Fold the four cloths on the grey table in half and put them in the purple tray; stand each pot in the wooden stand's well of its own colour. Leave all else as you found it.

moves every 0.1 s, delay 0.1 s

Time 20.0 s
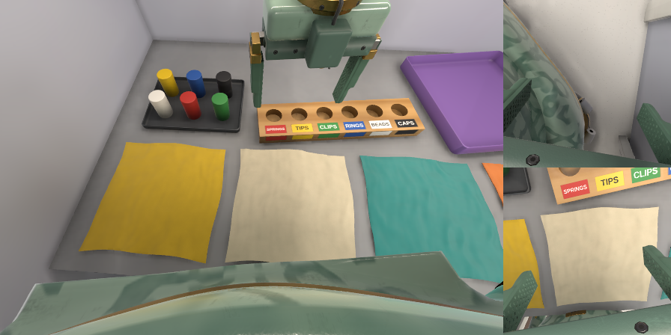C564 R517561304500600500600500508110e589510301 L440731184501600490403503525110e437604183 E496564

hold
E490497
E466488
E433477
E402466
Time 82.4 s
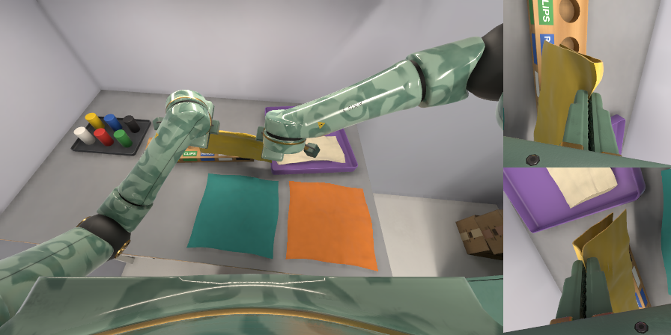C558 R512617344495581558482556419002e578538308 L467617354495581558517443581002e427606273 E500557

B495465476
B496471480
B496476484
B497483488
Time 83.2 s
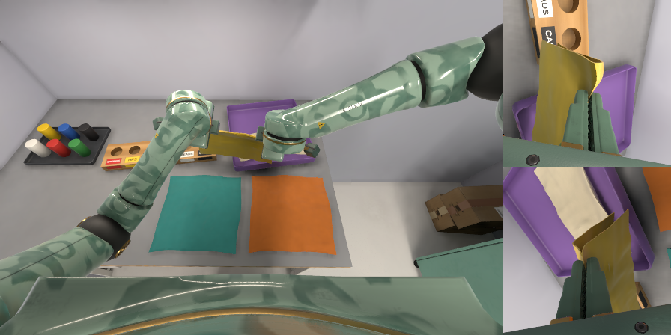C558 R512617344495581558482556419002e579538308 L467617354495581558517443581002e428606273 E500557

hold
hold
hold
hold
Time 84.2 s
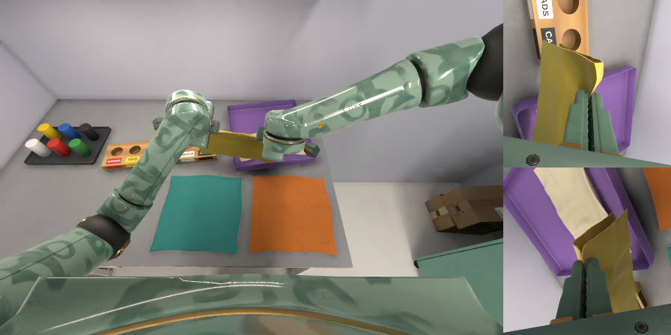C558 R512617344495581558482557419002e579538308 L467617354495581558517443580002e428606273 E500557

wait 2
R504499504501498500500 L503499500501498500500
R509499509501495500500 L507499501501495500500
R514500514502493500500 L512499503502493500500
R517500519502491500500 L515500505502491500500
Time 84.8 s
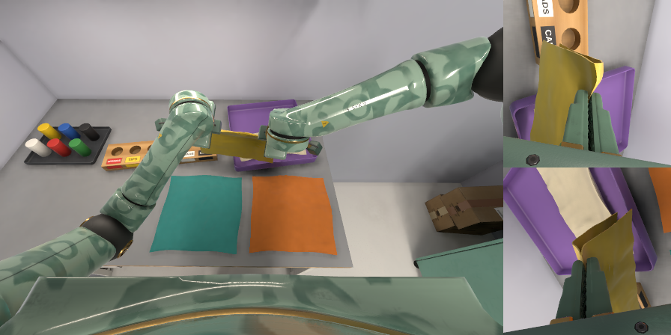C558 R515617347492581559486557419002e583538307 L469617355493580559513442581002e432606274 E500557

R520500525503489499500 L517500508503489500500
R522500530504488499500 L520499511504488500500
R522500531503489500500 L521498513504489500500
R522500531503490500500 L521499515504490500500
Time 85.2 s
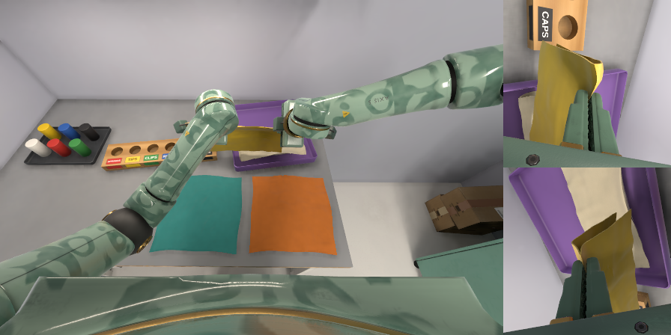C558 R523617359483578560500561421002e593539304 L477617359483578560499439579002e444604278 E500557

R520499531504492500500 L520499518503492500500
R519499531503494500500 L519499521503494500500
R519500533503495500500e500500500 L518500526503495500500
R518501535503496500500 L517501530503497500500
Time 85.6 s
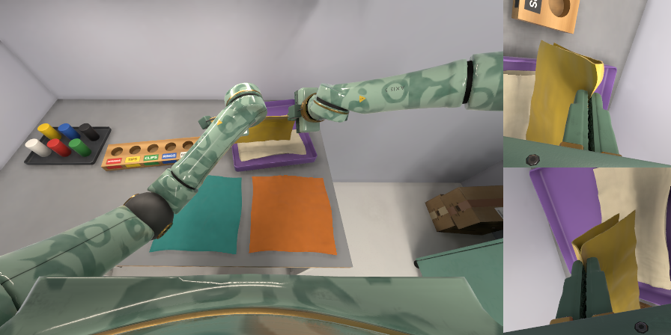C558 R532617373475575561509564424002e596540302 L486617368475575561491435576002e453596285 E500557

R517503537503497500500 L517502532503498500500
R515504536503498500500 L515503532503498500500
R511505528502499500500e490513504 L511505526
R507505520e490512504 L506506520502500499500
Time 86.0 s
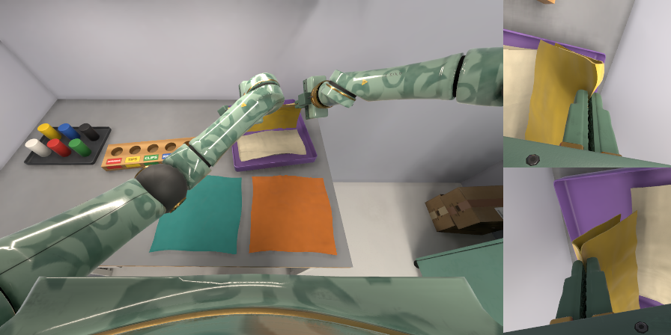C558 R538619389472572563512568427002e591543304 L493619381472572563488432573002e461584293 E500557

R504508513501500500500 L502508513
R502511508 L500511507
R501513504 L500513504500500500500
R500511501 L500512502
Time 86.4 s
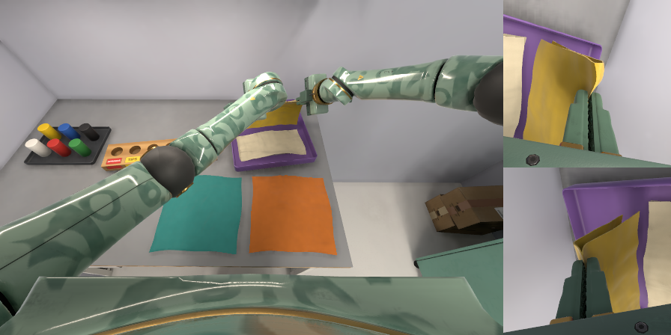C558 R540623394472572563512568428002e587548306 L494623386473572564488431572002e464579295 E500557

R501509497 L500510497499500500500
R501509493499500500500 L500510492
R502511489 L501511488499500500500
R502513486498500499500 L501514486498500500500
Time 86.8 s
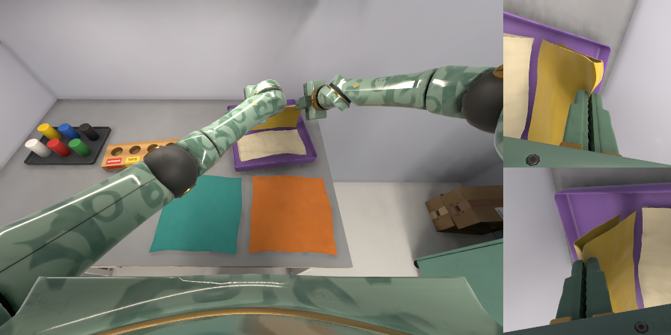C558 R540628393472572563511568427002e588550305 L495628385472572563488432572002e464582294 E500557

R502514484498500499500 L502515485498500500500
R503514485498500500500 L502515485498499499500
R503515485498500500500 L502514485498499499500
R502515484498500499500 L502514485497500500500
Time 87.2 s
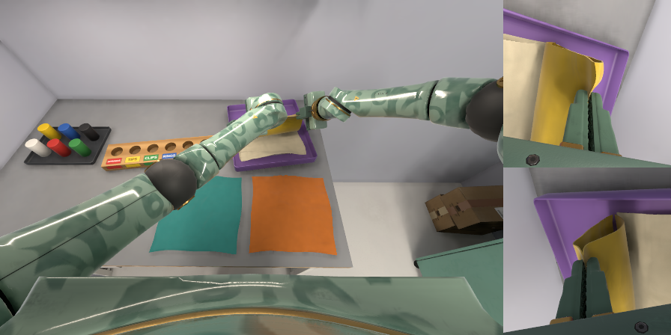C558 R541634386472575561512565425002e592554303 L496634378473574561487434574002e463587290 E500557

R502514484498500499500 L502515485
R502514484498500500500 L502515485498500500500
R502514485497500500500 L502514485497500499500
R502514485 L502514485497500499500
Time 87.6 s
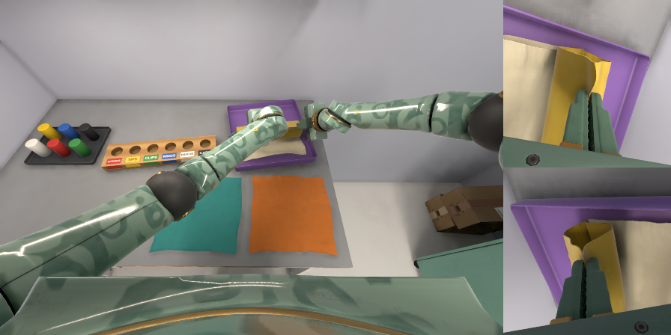C558 R542641380473577558512563423002e594557301 L497641372473577558487437577002e463592287 E500557

R502514484498500499500 L502514485498500500500
R503514484497500499500 L502514484498500500500
R503512485497499499500 L502512485497499499500e498506495
R502512486 L502511486
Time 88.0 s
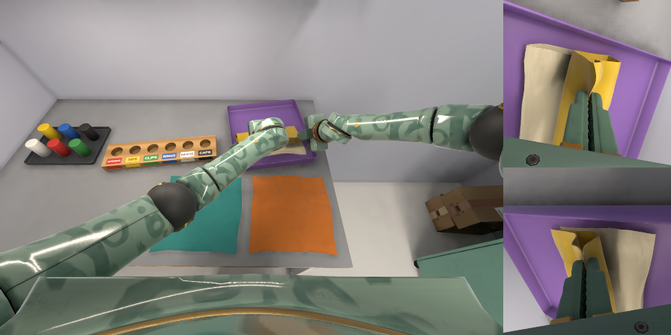C558 R543647373473579555513560421002e596560299 L498647365474579555486440579002e462595283 E500557

R502510488498500500500 L502510488498500500500
R501507490 L502509490498500500500
R501506492498500500500 L501506493
R501504494 L501504495499500500500
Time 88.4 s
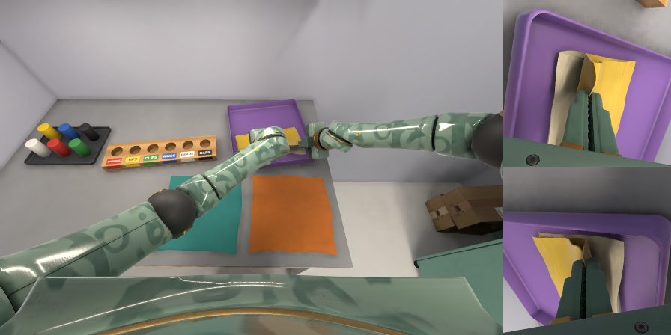C558 R544651368473581553513557419002e598562298 L499652361474581553486443581002e462597281 E500557

Re499498501
R500500499500500499500 L500500498
hold
hold
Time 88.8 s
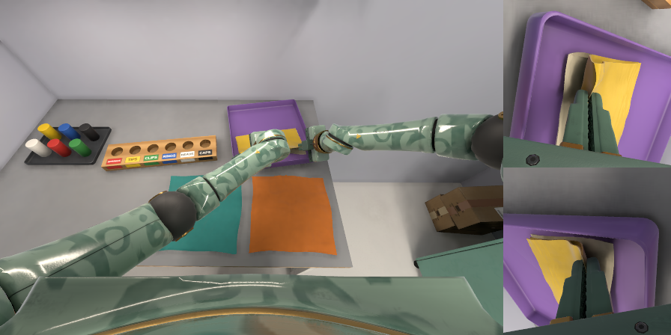C558 R544652367474581552514557419002e598562298 L499653360474581552486443581002e462597281 E500557

hold
hold
R500501497502500501500 L500500498502500500500
R500502494504500501500 L500501495504500500500
R501502493505500501500 L501502494506500501500
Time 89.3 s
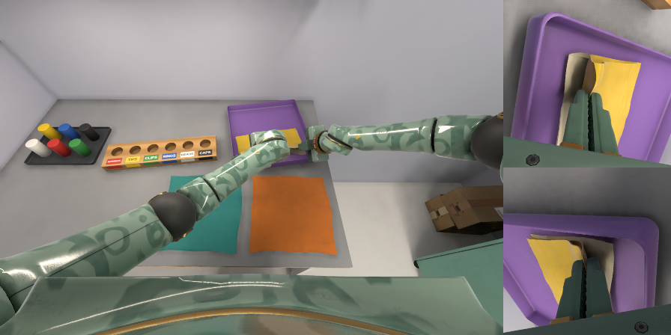C558 R544653367473580554513558420002e600564296 L499653359474580554486442580002e461599280 E500557

R501501494505500501512 L501502495505500501512
R501500498504500500500 L500500497503500500500
R499498501502500500510 L500498501501500500514
R499497503 L499497503
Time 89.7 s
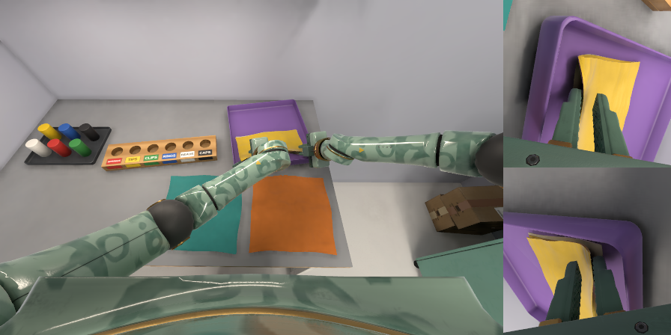C558 R545653365473576559513563424024e602568293 L499653358473577559487437576024e460600278 E500557

R500497503 L500496503
R500497502 L500496502
R500496500 L500496500
R501495497499500500500 L501495497
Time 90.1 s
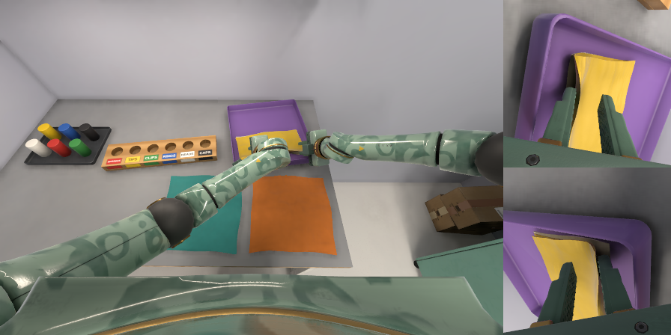C558 R545652366473576559512563424024e602567293 L499652359473577558487437577024e461600279 E500557

R502493494498500500500 L502494494498500500500
R503491492496500499500 L503491492496500499500
R504489491495500499500 L504489490495500499500
R505486490493500498500 L504487490493500498500
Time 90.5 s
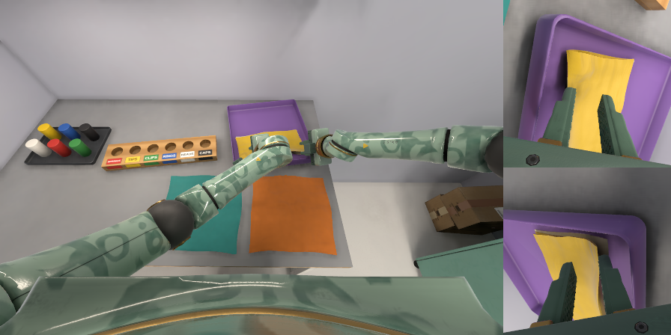C558 R546648364473579555513560421024e604562294 L500649356474579555486440579024e461601277 E500557

R505484490490501497500e498468510 L504485490491500497500
R505485490488502496500 L505485489489501496500
R503487488487502495500e494475509 L503487487487502496500
R496491483488502495500e494486506 L496491484488502496500
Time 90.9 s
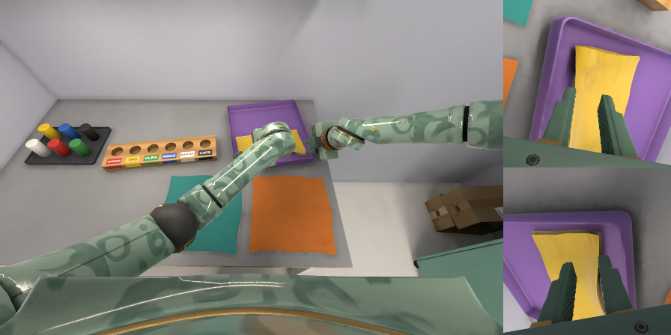C558 R548642359478587544514547413024e603549298 L503643351479588543485453587024e464601276 E500557

R489494478488502495500e492491506 L488495481489503496500e490508494
R480495474488504496500e486492509 L476497478489504496500e480512492
R471497470488505496500 L467498475488504496500e480516485
R465497468490505496500 L461498474489504496500
